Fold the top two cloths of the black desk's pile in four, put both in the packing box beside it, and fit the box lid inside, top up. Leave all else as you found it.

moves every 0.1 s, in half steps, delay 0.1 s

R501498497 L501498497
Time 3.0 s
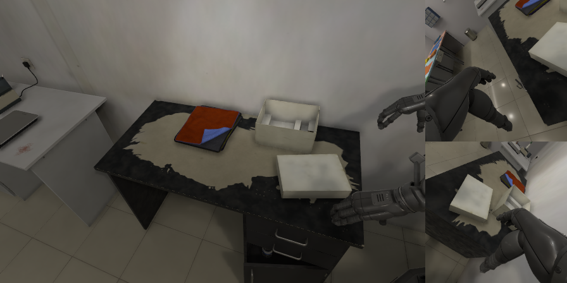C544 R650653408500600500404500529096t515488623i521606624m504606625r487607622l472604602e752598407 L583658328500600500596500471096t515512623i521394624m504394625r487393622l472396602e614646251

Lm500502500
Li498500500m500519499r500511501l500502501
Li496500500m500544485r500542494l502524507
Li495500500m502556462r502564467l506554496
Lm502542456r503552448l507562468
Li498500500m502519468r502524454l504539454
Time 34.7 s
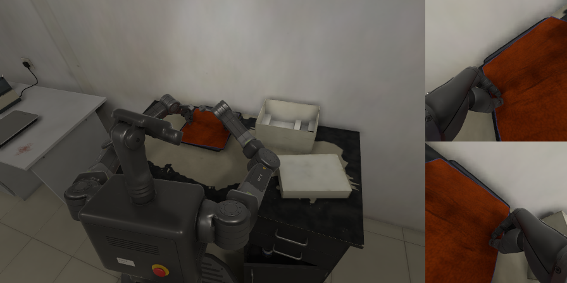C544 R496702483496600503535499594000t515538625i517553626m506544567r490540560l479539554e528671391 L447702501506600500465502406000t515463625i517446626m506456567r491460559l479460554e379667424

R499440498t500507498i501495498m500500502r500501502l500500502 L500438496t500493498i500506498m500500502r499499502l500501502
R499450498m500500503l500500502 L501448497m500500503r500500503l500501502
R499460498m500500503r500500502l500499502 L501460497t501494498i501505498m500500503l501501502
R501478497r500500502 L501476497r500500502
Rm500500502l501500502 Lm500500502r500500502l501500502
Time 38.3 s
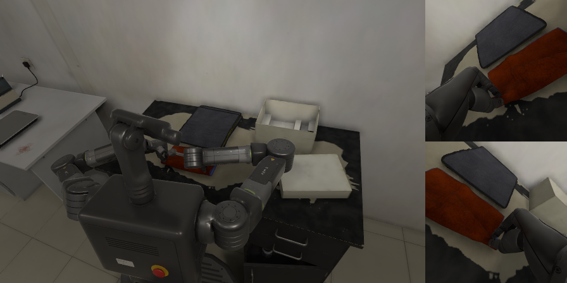C544 R469704415496600503537498593000t515538626i516553626m506544569r490541561l479540555e542657387 L421703434505600500464502407000t515463626i517447626m506456569r490458561l478460555e333672401

R492522474e491502505 L492522474
Re498498504 L498508488
hold
hold
hold
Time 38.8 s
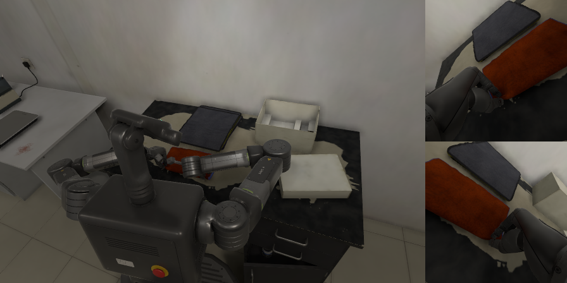C544 R468708411496600503537499593000t515538626i516553626m506544569r490541561l479540555e539658388 L420708429505600500464502407000t515463626i517447626m506456569r490458561l478460555e330673397

hold
hold
R501500497
R502500499
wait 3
R501498497t500508498i501494498 L501498497t501492498i501506498
R500498496t500494500i499508501m500500502r500500501l500500501 L500498496t500505500i499492501m500500502r500501502l500501501
R498496492t500476500i499527501m500500504r500499503l500500502e499490503 L499496494t500523500i498473501m500500504r499500502l500500502
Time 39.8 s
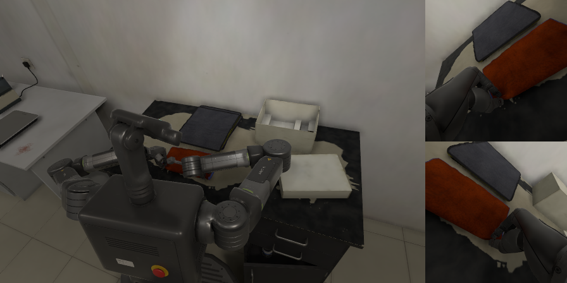C544 R468708411496600503537499593000t515537626i516553626m506544569r490541561l479540555e539658388 L420708429505600500464502407000t515463626i517447626m506456569r490458561l478460555e330673397

R499494489t500468499i498540500m500500505l500500503e496482505 L497494490t500531499i498460500m500500505r499499503l500500502
R499488489i499530498m500500504r500499503l500500502e497474506 L498488488i499470498m500500504r500500502l500500502
R499482489500498500500r500500502l500500502e497472506 L498482488500502500500r500500502
R499470498500494500500e504468502 L501470493503506501500l500500501
R500464509500486500500 L504464495504514502500r500500502l501500501
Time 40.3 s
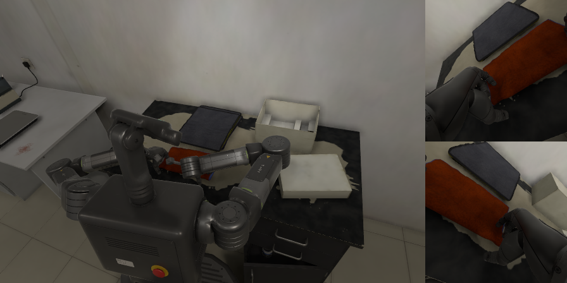C544 R467706410496600503536498593045t515506625i515588626m506543574r490540565l478540558e539654389 L419706428506600500464502407044t515494625i515412626m506457574r490459564l478460558e330672397

R505468534499468503500l501499501 L511466499505532504500t500501500r500501501
R509476557499450503500 L520476502507548508500r500501501
R516486576499436503500 L525484507510564510500l500501501
R517490587502428503500 L530492508513572511500
R518494591500426504500 L530494508513574511500e503482510
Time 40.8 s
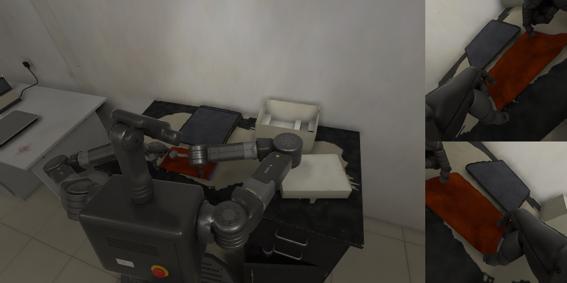C544 R468701419495600500507500600047t515504625i515589625m506543574r490540566l479539560e548648383 L422700428501600503438503422047t515496625i515411625m506457574r490460566l479460559e329668398

R512494590500424504500 L532496507513574511500
R499498579502424503500 L536496503512574509500
R482502565503424505500 L543502494512576505500
R460506546502424503500 L552508486511576503500
R444510532502426503500 L558510481512574500500
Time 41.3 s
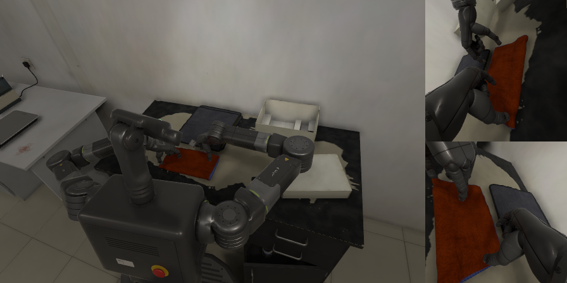C544 R469700439493600496447500585047t515504625i515589625m506543574r490540566l479539560e553646379 L430700430499599514404502473047t515496625i515411625m506457574r490460566l478461560e332666402

R437512522501428502500 L561512477512572500500
R441512518501432502500 L558512476509568500500
R454508512503448501500 L545508481506552499500
R469504506503464501500 L530504488504534500500
R485500502503482501500 L515500494504518500500
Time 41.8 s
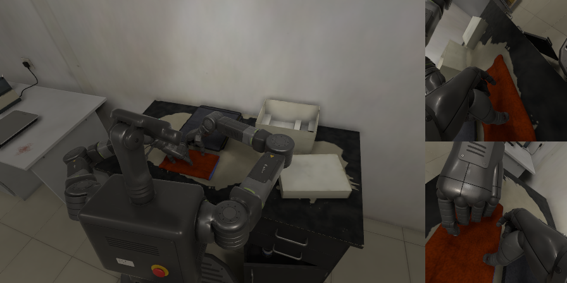C544 R456703445495600492410499544047t515504625i515589625m506543574r490540566l479539560e539653389 L444703426508598519404502529047t515496625i515411625m506457574r490460566l478461560e344670410

R495500499500492500500
hold
R502498499
hold
hold
R500510496t500501500i500497500 L500514496500498500500t500499500i500503500
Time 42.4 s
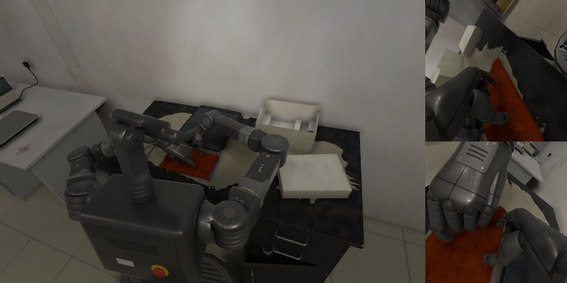C544 R454704445496600492407499536047t515504625i515589625m506543574r490540566l479539560e537654390 L446703425510597520407502537047t515496625i515411625m506457574r490460566l478461560e346671411

R499522494t500503500i500495500 L499528494t500497500i500505500
R499532494500498500500 L499536494
R500528496t500503500i500495500 L500530496t500497500i500505500
R501522497t500503500i500495500 L501522497t500497500i500505500
R501512497i500495500 L501512497t500497500i500505500
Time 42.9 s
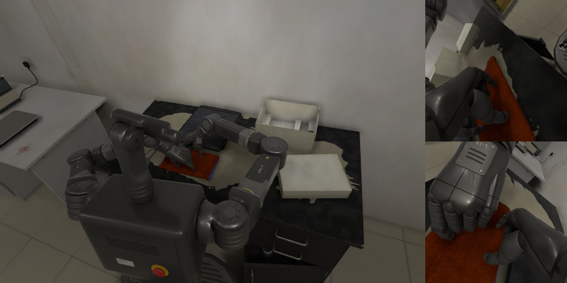C544 R453709445496600492406499535042t515507625i515584625m506543574r490540566l479539560e536657390 L446709425510597520407502536042t515493625i515416625m506457574r490460566l478461560e345673409

Rt500503500i500495500 L501506497i500505500
Rt500504500i500495500 Lt501496500i500505500
Ri500495500 L500506500i500505500
Ri500495500 Li500505500
Rt500504500i500495500 Lt502496500i501506500
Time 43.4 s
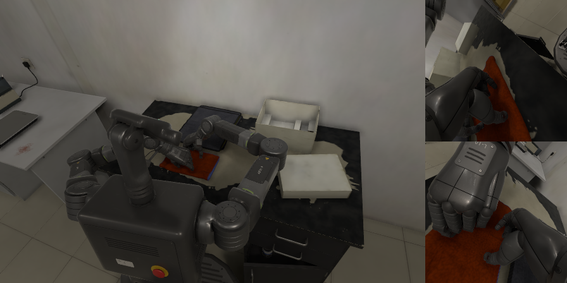C544 R453710445496600492406499535038t515508624i515578625m506543574r490540566l479539560e536658390 L446710424510597521407502536038t513492624i514422625m506457574r490460566l478461560e345674409

Rt500505500i500494500 Lt502495500
Ri500494500 Li501506500
Rt500505500i500494500 Lt501495500i500506500
Rt500505500i500494500 Lt501494500i500506500
Rt500506500i500493500 Li500506500
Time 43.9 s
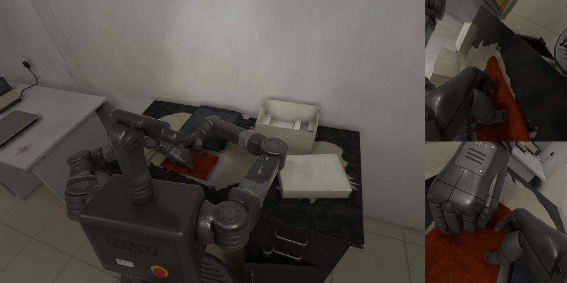C544 R453710445496600492406499535034t515509624i515572626m506543574r490540566l479539560e536658390 L446710425510597521407502536033t513490624i515427626m506457574r490460566l478461560e345674409

R501506497t500506500i501493500 Lt502494500i501507499
Rt500506500i501493500 Lt502494500i501507499
Rt500506500i501492499 Li501507499
R501506497t500506500i501493499 Lt502494500i500504500
Rt500506500i501493500 Li500504500
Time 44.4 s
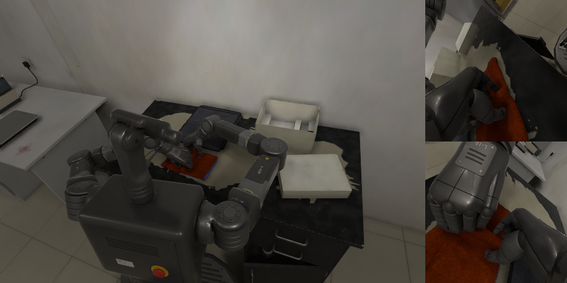C544 R453710445496600493406499535025t515513624i515564626m506543574r490540566l479539560e536658390 L446710425510597521407502536025t513485624i515434625m506457574r490460566l478461560e345674409

Rt499506500i500495500 Lt502494500i500504500
Rt499507500i500495500 L499504498t502495500i501505500
R501504497t500507500i501494500 Lt502494500i501505500
Rt500507500i501494500 Li500505500
Rt500507500i501493499 Lt501495500i500506500
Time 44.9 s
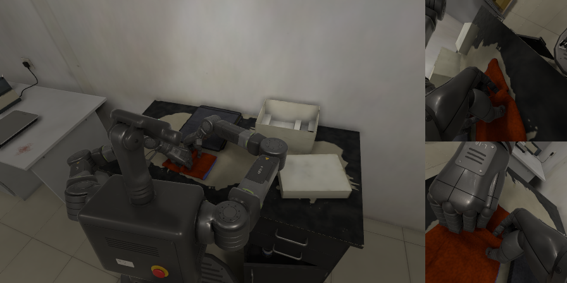C544 R453710445496600492407499535017t515518625i516556626m506543574r490540566l479539560e536658390 L446710425510597521407502536018t514481624i515438626m506457574r490460566l478461560e345674409

Rt500507500i501493498 Lt501495500i501506500
Rt500508500 Lt501495500i501507499
Rt500508499 Lt501495500i501507499
Ri500496499 Lt501495500i501507499
Rt500513497i501491496m500500498r500501498l500500498 Lt501494500
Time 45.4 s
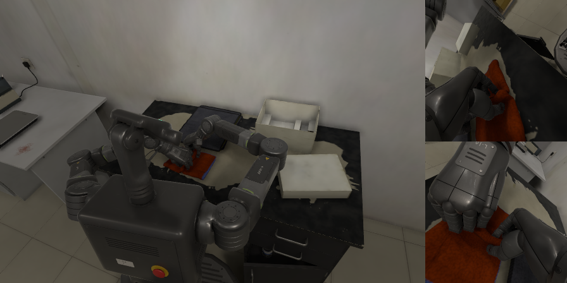C544 R453709445496600492406499535007t515524625i517548625m506543574r490540566l479539560e536658390 L446710425510597521407502536009t514475624i516445626m506457574r490460566l478461560e345674409

Rt501517496i503486494m500500497r500500497l500500497 Lt501494500i501506499
Rt501518495i503485493m500500497l501500497 Lt501493500i501506498
Rm500500497r500500497l501500497 Lt501493499
Rt501516496m500500497r500500497 L501504497
Rm500500497l500500498 Lt502487497i502510496m500500498r500500499l501500498
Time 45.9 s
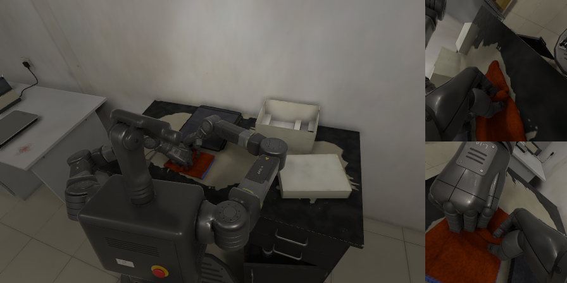C544 R453710445496600492406499535002t515528624i517546624m506544571r490540563l479539557e536658390 L446710425510597521407502536002t514471625i517450625m506457574r490460566l478461560e345674409

R502502499m500500497r500500497l500500498 Lt503482495i503515494m500500497r500500497
Rm500500497l500500498 Lt503480494i503515493m500500497l501499497
Rm500500497r500501497l500501498 Lm500500497r500500497
Rm500500497l500501498 Lm500500497r500500497l501500497
Rm500500497 Li503516493m500500497l500500498
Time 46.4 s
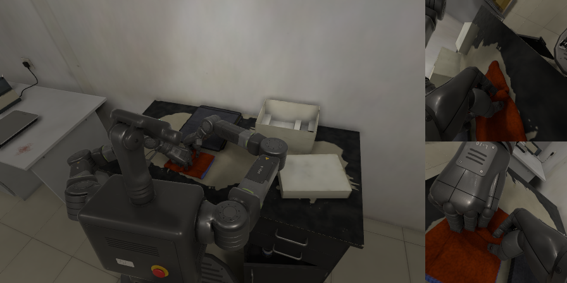C544 R453710445496600492406499535002t515528624i517546624m506544566r490540559l479539553e536658390 L446710425510597521407502536001t514469624i517451625m506456571r490460563l479460557e345674409

Rm500501498r499501499l500501499 Lm500500497r500500497l500500498
R502498499t501513497i502489495l500501499 L500498496t502485496i502514494m500500497r500499497l500500498
R505484497t501511497i502491496m500501499e504486500 L502484496t502487497i502513495m500500497l500499498
R509464495t501510498r500501499l500501499 L508462493t502488497i502511496m500500497r500499497l500499498
R515432494t500509498i500492497 L514432492t502489497i502511496m500500497l500499498
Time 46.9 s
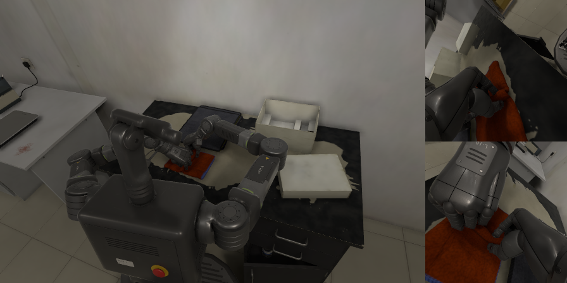C544 R453709444496600492406499535003t515528624i519547624m506545563r490541557l478541552e536657390 L446709425510597521407502536000t514468625i517450625m506456566r490459559l479460553e345674409

R517412490t500508498i499493497r500502499 L519410489t502489497i502510496m500499498r500499498e523460528
R524400489m500500501r500501500 L523398487t502490498i502509497r500498499l500499499e530452533
R532404487r500500501l501500501 L531400485m500499501r499499500l500499500e539452536
R546412483i501494497m500500502 L544410480i501508497
R554426478t501507499i501494498r500500501l501499501 L553426476r500500501l501500501
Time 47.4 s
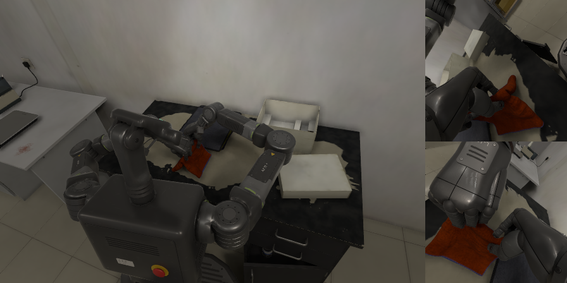C544 R458690443496600493407498535003t515528624i517547624m506545563r490543556l478542551e541647388 L450689423510597521407502536001t514469625i518451625m506455563r490458556l478459551e351665416

R558444476r500500501l500499501 L558444476m500500501r500500501
R549466481e533484472 L548466479r500500501l501501501
R520500491m500499501 L520498491
R488528502t501508498r500500501 L486528503r500500501
R458550515 L457550513m500501501
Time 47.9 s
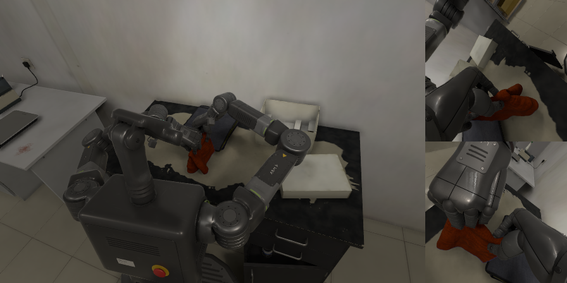C544 R469679439495600493407498536003t515528625i517547624m506545565r490542558l478541552e549642382 L462678419509597521407501536001t514469625i517451625m506455565r490458558l479459553e363658422

R443558521l501500501 L442560519
R439562523 L437562522
R438562521 L437562522l500500501
R440560520e449524531 L438560521
R440560520 L440560520
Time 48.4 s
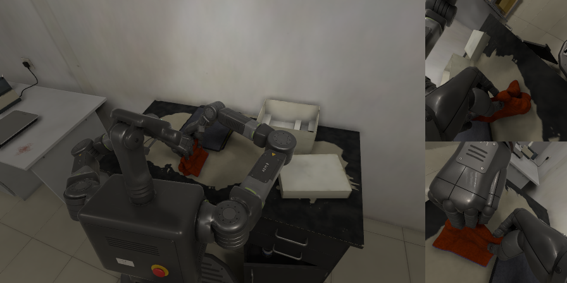C544 R457692443496600492406499535003t515528625i517547624m506544566r490542559l479541553e540649389 L449692423510597520407502536001t514469625i517451625m506456566r490458558l479459553e350666415

R443556521 L440558520
R449550520 L448550518
R462538515 L460538514
R477522508 L476522507
hold
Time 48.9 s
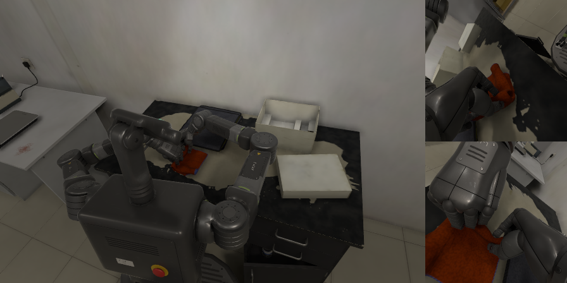C544 R443706448496600492406499535003t515528625i517547624m506544566r490542559l479541553e528655395 L436705428510597520407502536001t514469625i517451625m506456566r490458559l478459554e338670405

L499500498
hold
hold
Rm500500501 L501498497i501508497
Rt500503499i500501500m500500502r500499501l500500501 Lt501496499i500499500m500500502r500501501l500500501
Rt500493500i498518503m500500505r500498503l501499504 Lt501511500i498480503m500500505r500500502l500500502
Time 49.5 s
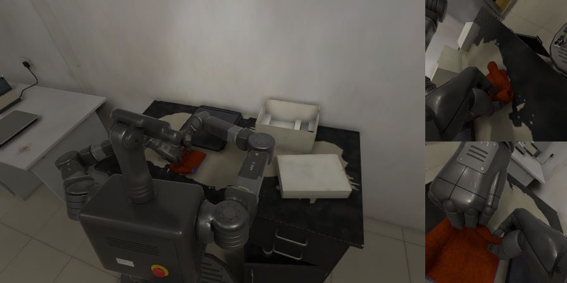C544 R442707449496600492406499535003t515528625i517547624m506544566r490542559l479541553e526656395 L434706429510597520407502536001t514470625i517451625m506456566r490458559l478459554e337670405

Rt500485500i497535502m500500506r500499503l500499504 Lt501524500i498460502m500501507r500503504l501502504
R501498497t500483500i498529500m500500506l500499502 Lt501526499i498464500m500500506r500502504
Rt500488500i499520498m500499503r500500502l500500502 Lt500518499i499472498r500502504l501501504
Rm500500502r500500502 Lt500507499i500487497r500500502l500500502
Rl500500502 Li500496498r500500502
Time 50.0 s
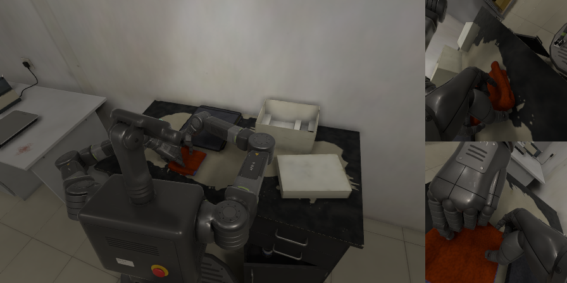C544 R442707449496600492406499535036t515511625i515581625m506543573r490541563l479540558e526656395 L434706429510597520407502536046t515495625i515412627m506456574r490461564l479461558e337670405

Rr500500502 Lt500497500i500495499r500499502l500500501
Rr500500502 Lt501490500i501503500r500499501l500499500
Lt501483499i501510501m500500497r500499498l500500498
Lt501484499i501514501r500500497l501500497
Rr500499501 Lt500491499i500508500m500500497r500500497l501500497
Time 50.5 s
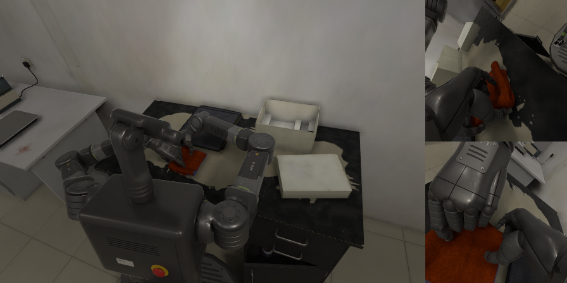C544 R442707449496600492406499535038t515510625i514583625m506544574r490541565l478540559e526656395 L434706429510597520407502536033t515484624i516415626m506456572r490459564l478461558e337670405

R502492499 L502492499t500496500i500503499m500500497r500500497l501499497
R501482497 L499482498500498500500t500495500i500504499m500500497r500500497
R497474495501500497500 L487470501498494501500t500497500i500502499m500500497r500500497l500500498
R494470490501500495500 L470464503496488500500t499511501i499497500m500500505r500500505l500501504
R487476485502500492500 L443466509494478501500t499518501i499490500l500501505e456468472
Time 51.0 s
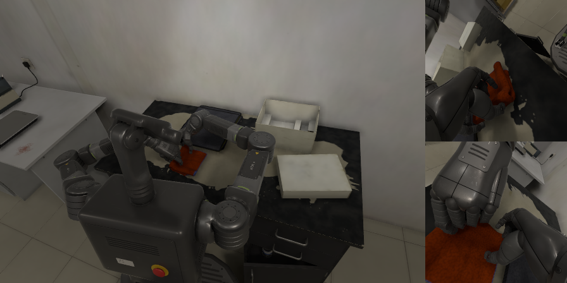C544 R442704448497600493406499535038t515510625i514583625m506544574r490540566l478540559e526654395 L433703429509598520406502534021t515475624i516423625m506456568r490460560l479460554e336669404

R484486479501500490500 L420472513491470500500t500519500i500489500e439462454
R479496475502500487500 L402476519489462501500i500492500
R478500473503500485500 L396480520489460501500
R479498475503500485500e475472509 L398480519489460501500
R479498475502498487500e475474509 L404480518489464501500
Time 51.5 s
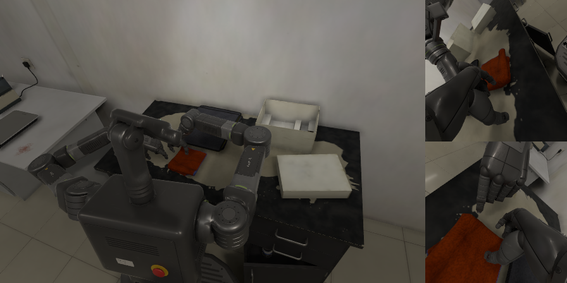C544 R437702444507600494407508535038t515510625i514583625m506544574r490540566l478540559e523649397 L412697433504599514400503506047t515496624i515411626m506456574r490460566l479461560e322660393

R485498481501500490500 L425484513490470503500
R489500485501500493500 L450490510495480503500
L475494505497490502500
R500498496 L489496501
hold
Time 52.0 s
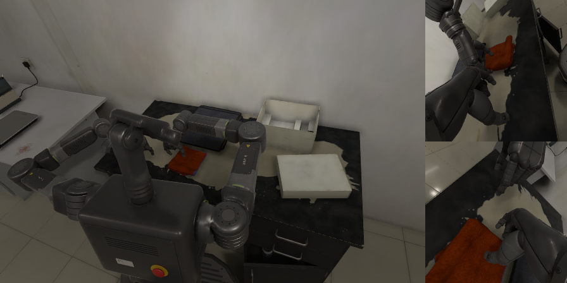C544 R435702440513599495408514535038t515510625i514583625m506544574r490540566l478540559e519645399 L397695435501600508401502488047t515496624i515411626m506456574r490460566l479461560e314654382

R501498497
hold
R499504498t500504500i500495500
R495516499500504500500
R493528499500508500500t500504500i500495500
R496532498t500504500i500495500
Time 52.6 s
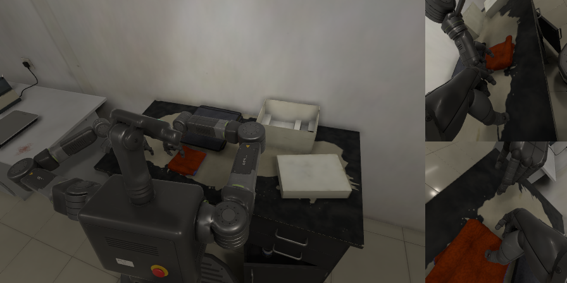C544 R434704440513599495408514537033t515513625i515579625m506544574r490540566l478540559e519645399 L397695435501600508401502488047t515496624i515411626m506456574r490460566l479461560e314654382

R502528499501504497500t500504500i500495500
R505518497500502496500i500495500
R507508496499500494500t500504500i500495500
R506502494496500493500t500504500i500495500
R506502494496500493500t500504500
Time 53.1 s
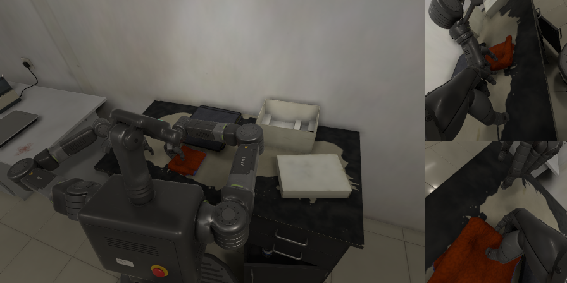C544 R434709440516598494410517539025t515518625i515572625m506544574r490540566l478540559e518648399 L397695435501600508401502488047t515496624i515411626m506456574r490460566l479461560e314654382

R509502495496500493500t500505500i500495500
R509502495498500492500t500505500
R509502495498500492500t500505500i500496500
R509502495498500492500t500505500i500496500
R509502495495500491500t500505500i500496501
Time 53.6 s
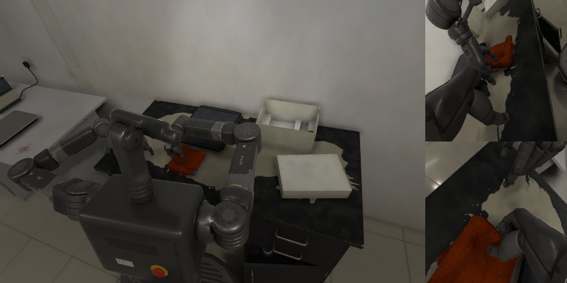C544 R435709440521597491411523539016t515525625i515567625m506544574r490540566l478540559e516646399 L397695435501600508401502488047t515496624i515411626m506456574r490460566l479461560e314654382

R507502496494500490500t500506500i500496501
R507502496494500485500t500505500i500495500
R507504496493500483500t500505500i501493500
R506504494492500482500t500506500i501494500
R506502494493500483500t500506499i501495500
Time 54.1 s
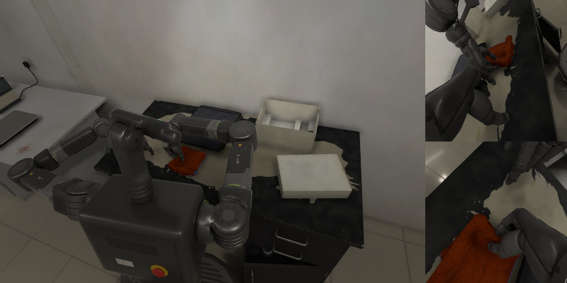C544 R437709439531594487414534537005t515531625i516559626m506544574r490540566l478540559e512645400 L397695435501600508401502488047t515496624i515411626m506456574r490460566l479461560e314654382

R504502495496498489500t500508499i501494500e475490505
R505502497498498492500t500508499i501493499
Rt500503499
Rt500509497i501491497r500500499
Rt501515495i502486495m500500497r500500497l501500498
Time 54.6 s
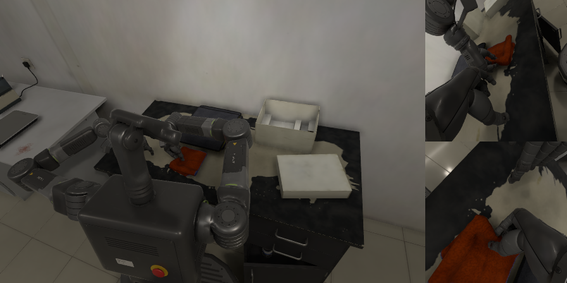C544 R438709439538591484416541536002t515533625i516555626m506544574r490540566l478540559e507643401 L397695435501600508401502488047t515496624i515411626m506456574r490460566l479461560e314654382

Rt501520494i503482493
Rm500500497r500500497l501500497
Rm500500497r500500497
Rt501517495i503483494m500500497r500500497l500500498
R502494496t501516495i503484494m500500497r500500497l500500498
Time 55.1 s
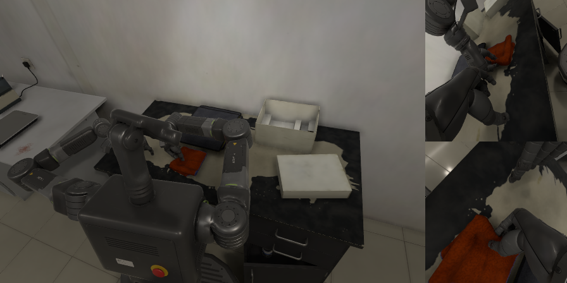C544 R438709439538591484416541536000t515534625i516554626m506544570r490540562l479540556e507643401 L397695435501600508401502488047t515496624i515411626m506456574r490460566l479461560e314654382

R502484496500502500500t501515495i503485495m500500497r500500497l500500498
R514460497501506502500i503486495m500500497l500501498 L504496502500498500500
R526434497504512502500t501514496i502486495m500500497r500501497l500501498 L507492505500494500500
R546410497509520504500i501487495m500500497l500501498 L512488509500492500500
R561396493512528505500t500513496l500501498e566430474 L515484514499490498500
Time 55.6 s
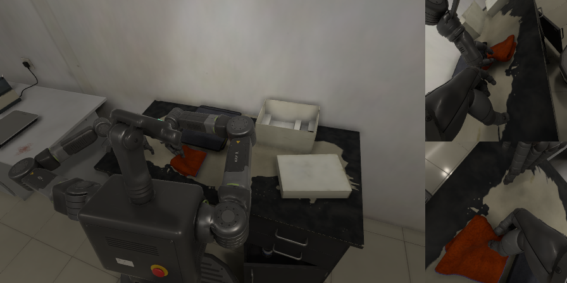C544 R440703439537591484417540539000t516534625i518554627m506544566r491540559l479540553e510639401 L398694436501600508401502486047t515496624i515411626m506456574r490460566l479461560e314654382

R570388494512532505500m500501498r499501499 L517482518499488498500
R572388493512534505500l500501499 L518482520499488498500
R579398494513536506500r499502499 L521486525500484500500
R591406494515540505500i501487496 L527486535499480498500
R612428491517548506500e590458435 L540488551496470498500
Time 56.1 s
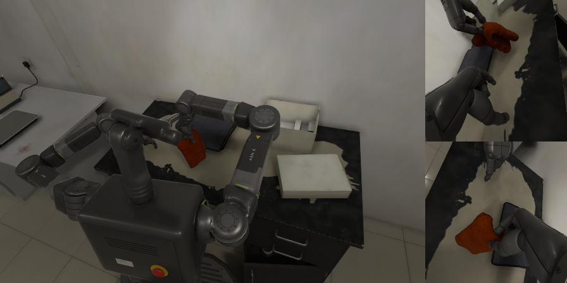C544 R458676438528595485431530566000t514535625i517555626m506545563r490542556l478542551e528624392 L402691442501600507403503475047t515496624i515411626m506456574r490460566l479461560e317655387

R629450488520556507500e601468419 L554492566496462498500
R644464487522562510500r500501500e607486409 L563494579495454496500
R649470486524562509500e598498405 L568492583495452496500
R649476486524562509500e588508404 L567496586495452496500e575510570
R647482487523560508500e577516405 L569500589496452498500
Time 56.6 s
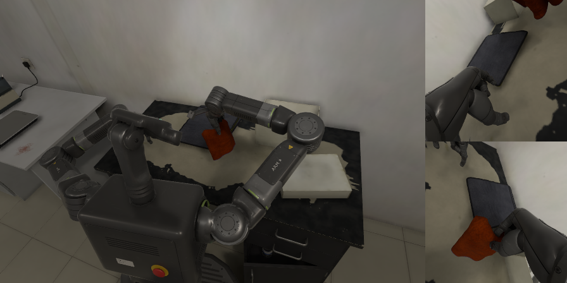C544 R490665436515599493469512594000t512534625i516554626m506545563r490543556l478542551e553618372 L415689459502600503417504444047t515496624i515411626m506456574r490460566l479461560e329660401

R645486488521554509500e568524406 L572506595498456497500
R644494487517548506500e560530408 L576514597498460497500
R643500488516544507500e552538413 L575524600496464498500
R641500489515542505500e543538418 L577524603498466497500
R635504487515540505500e533532424 L575526600499470498500
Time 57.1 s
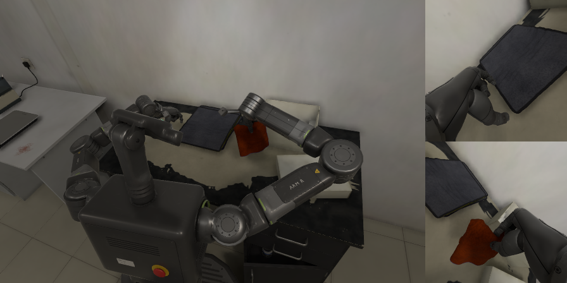C544 R524664434506600504511495599000t511535625i516553626m506545563r490543556l478542551e569624350 L433693483504600500441502419047t515496624i515411626m506456574r490460566l479461560e351662417

R627504488514538504500 L571526593499472498500
R602502490511530503500 L557522576499476498500
R572502493508522502500 L540514553502482499500
R535500496 L519506529502490499500
L504502511
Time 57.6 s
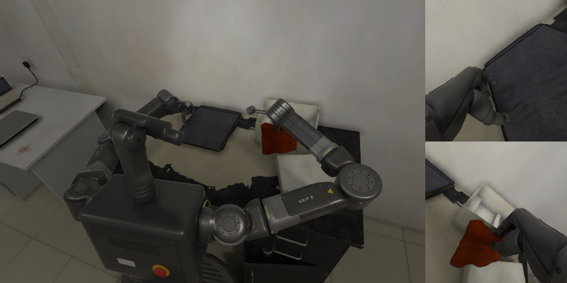C544 R549665433505599512535488593000t510535625i516553626m506545563r490543556l478542551e575631335 L447698501505600499457501410047t515496624i515411626m506456574r490460566l479461560e377661425

hold
hold
hold
hold
hold
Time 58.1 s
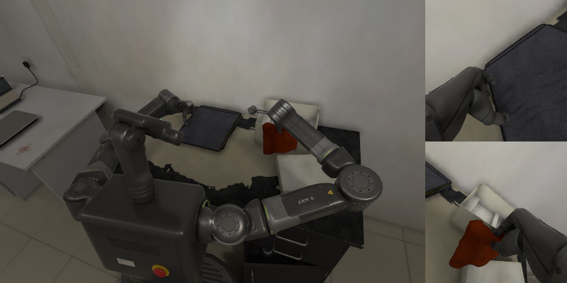C544 R550665433505599512536487592000t510535625i516553626m506545563r490543556l478542551e575632334 L448698502506600499459502409047t515496624i515411626m506456574r490460566l479461560e379661425

R495496499 L496498500
hold
hold
hold
hold
